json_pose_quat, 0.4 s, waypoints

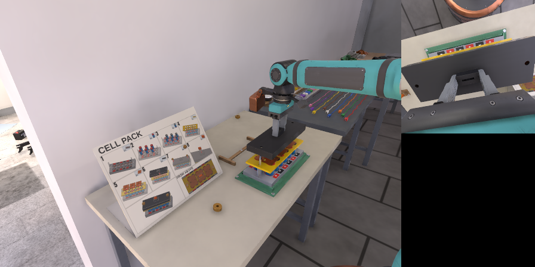R 553 -94 176, -1 0 -100, -15 99 0, 48. Base. Camera 93 638 605, 71 -53 -46, -62 -78 -5
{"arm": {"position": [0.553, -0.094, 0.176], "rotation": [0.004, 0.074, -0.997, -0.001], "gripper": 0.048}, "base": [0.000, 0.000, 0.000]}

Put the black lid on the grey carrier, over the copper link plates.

{"arm": {"position": [0.554, -0.095, 0.162], "gripper": 0.038}}
